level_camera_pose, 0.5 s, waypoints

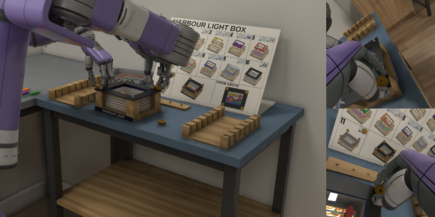R -11 413 1383, -1 100 0, 80 1 60, 17, tips 15 31 124, 23 62 125, 6 64 125, -10 41 58. L -199 414 1382, 0 100 1, -85 -1 53, 23, tips 15 -29 124, 24 -66 125, 6 -66 125, -10 -41 64. Base. Camera 503, 1 34 94, 100 -2 0
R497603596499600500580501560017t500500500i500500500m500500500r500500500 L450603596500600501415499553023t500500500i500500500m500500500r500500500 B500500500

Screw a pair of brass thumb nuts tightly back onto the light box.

R497603596500600499598500521021t501497500i500502500m500503501 L451603595501600501446500584025t500501500i500499500r500500502
